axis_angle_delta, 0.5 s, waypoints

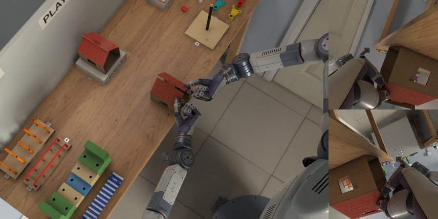R 572 -228 100, 80 55 23, -38 77 -52, 0, tips 15 40 124, 19 51 125, 6 45 63, -10 43 55, -22 42 51. L 571 -173 98, 81 -51 27, 34 80 49, 0, tips 15 -41 124, 17 -52 125, 6 -45 63, -10 -43 56, -22 -42 51. Base. Camera 306 327 1551, 19 -29 -94, -82 -57 1

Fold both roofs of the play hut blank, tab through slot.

right position: 0.0 0.2 -0.4; rotation: -0.10 0.51 0.86 0.6; thumb: 0.9 2.2 -0.9; index: 0.2 -1.8 -0.9; middle: 0.0 0.0 0.0; ring: 0.0 0.0 0.0; little: 0.0 0.0 0.0
left position: 0.1 -0.2 -0.3; rotation: 0.86 0.48 -0.17 0.6; thumb: 1.0 -2.0 -0.8; index: 0.3 1.6 -0.7; middle: 0.0 0.0 0.0; ring: 0.0 0.0 0.0; little: 0.1 0.0 0.0
base: 0.0 0.0 0.0
